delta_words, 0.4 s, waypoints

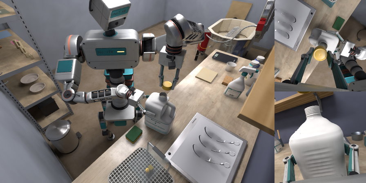R 120 653 532, 87 0 -50, -50 -1 -87, 117. L 144 467 526, 1 100 0, -91 1 41, 46. Camera 824, 0 70 71, 100 1 0

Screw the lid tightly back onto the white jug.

R down 15 tipaway 0 close 10 L left 13 down 14 near 1 tipaway 0 close 9
